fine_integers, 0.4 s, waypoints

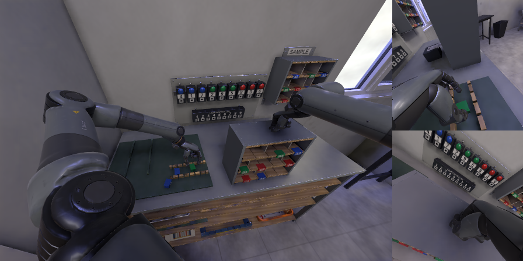R 688 35 280, -14 -8 -99, 76 63 -16, 0, tips 37 65 99, 25 44 63, 6 40 65, -13 37 59. L 471 338 68, -22 -22 -95, -85 52 8, 25, tips 17 -18 124, 26 -75 125, 6 -44 75, -13 -40 67. Base. Head 37 38. Camera 113 52 644, 63 47 -61, 60 -80 0
68752,3482,28005,-12898,-27502,1974,0,3666,6457,9946,2500,4447,6295,560,4022,6482,-1301,3749,5925,47083,33815,6812,14043,-24619,1201,2512,1655,-1766,12380,2605,-7471,12524,560,-4385,7545,-1306,-3972,6677,0,0,0,6408,6628

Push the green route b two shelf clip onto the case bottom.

68700,3079,25499,-12812,-27380,2731,0,3651,4934,11452,2505,4401,6280,560,3991,6485,-1337,3748,5985,48470,35794,6717,14624,-24049,2075,2503,1600,-1733,12342,2615,-7504,12537,560,-4307,7490,-1314,-3964,6678,6,0,1,6412,6626
